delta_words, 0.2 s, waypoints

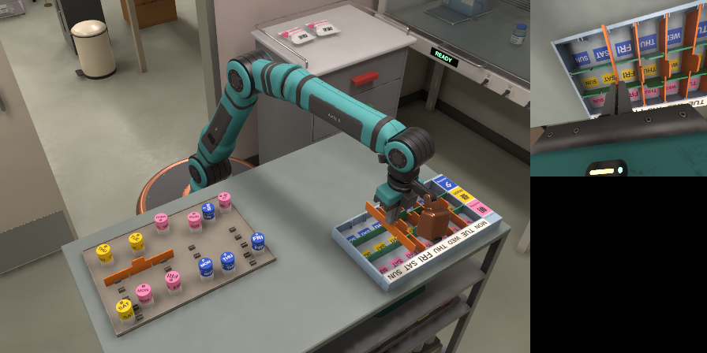R 301 895 868, -3 100 4, 85 0 53, 2. Base. Camera 1869, -1 65 76, 100 2 0

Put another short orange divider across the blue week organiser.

R left 2 near 1 close 2 B500500500
